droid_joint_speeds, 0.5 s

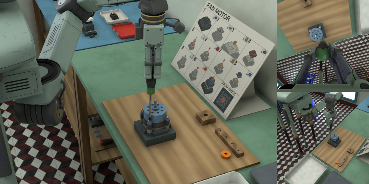R joints -61 111 51 116 51 111 -52, 543 -30 277, 0 0 -100, -32 -95 0, 31. Torso joints 601. Base. Camera 122 -944 864, 32 77 -55, 92 -38 0

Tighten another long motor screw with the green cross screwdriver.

[0.01, 0.00, 0.00, 0.01, -0.01, 0.00, 2.15, 0.82, -0.002, 0.000, 0.000, 0.000]
